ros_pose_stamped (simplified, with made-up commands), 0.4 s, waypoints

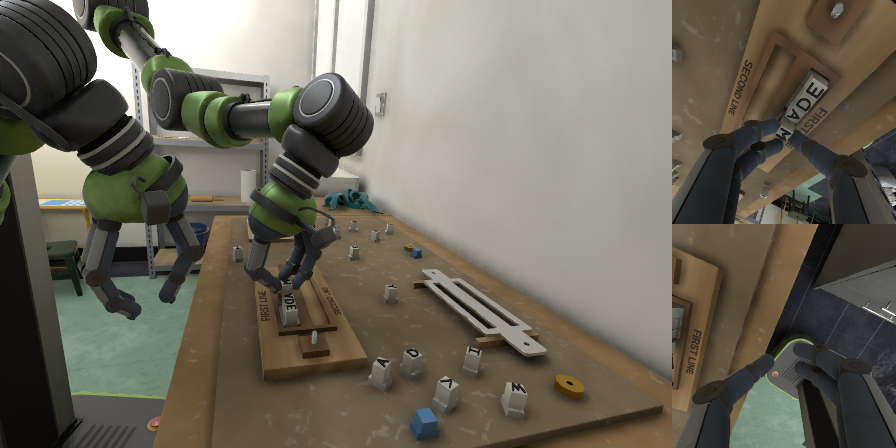R 404 -293 895, 0 0 -100, -72 -69 0, 21, tips 0 -19 145, 12 18 146, -12 18 146. L 535 -183 871, -2 30 -95, -75 -63 -18, 6, tips 0 13 145, 12 -13 146, -12 -7 145. Base. Camera 596 -625 1080, 2 96 -27, 100 0 7
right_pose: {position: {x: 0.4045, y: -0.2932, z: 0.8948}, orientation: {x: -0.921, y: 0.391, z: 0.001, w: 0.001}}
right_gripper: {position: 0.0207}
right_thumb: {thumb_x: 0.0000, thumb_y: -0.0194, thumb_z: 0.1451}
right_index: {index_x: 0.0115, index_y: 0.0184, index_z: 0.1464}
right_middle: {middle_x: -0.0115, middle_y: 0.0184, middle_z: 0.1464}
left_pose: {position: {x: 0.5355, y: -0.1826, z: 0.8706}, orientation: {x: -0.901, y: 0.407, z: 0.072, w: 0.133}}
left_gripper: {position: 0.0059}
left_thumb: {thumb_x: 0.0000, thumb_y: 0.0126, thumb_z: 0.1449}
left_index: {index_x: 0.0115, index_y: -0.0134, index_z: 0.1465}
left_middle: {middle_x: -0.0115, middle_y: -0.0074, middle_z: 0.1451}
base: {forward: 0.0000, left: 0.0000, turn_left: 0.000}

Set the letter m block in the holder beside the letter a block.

right_pose: {position: {x: 0.4045, y: -0.2933, z: 0.8948}, orientation: {x: -0.921, y: 0.391, z: 0.001, w: 0.001}}
right_gripper: {position: 0.0211}
right_thumb: {thumb_x: 0.0000, thumb_y: -0.0196, thumb_z: 0.1452}
right_index: {index_x: 0.0115, index_y: 0.0186, index_z: 0.1461}
right_middle: {middle_x: -0.0115, middle_y: 0.0186, middle_z: 0.1461}
left_pose: {position: {x: 0.5366, y: -0.1841, z: 0.8616}, orientation: {x: -0.896, y: 0.417, z: 0.071, w: 0.134}}
left_gripper: {position: 0.0000}
left_thumb: {thumb_x: 0.0000, thumb_y: 0.0095, thumb_z: 0.1440}
left_index: {index_x: 0.0115, index_y: -0.0092, index_z: 0.1452}
left_middle: {middle_x: -0.0115, middle_y: -0.0073, middle_z: 0.1452}
base: {forward: 0.0001, left: 0.0002, turn_left: 0.000}
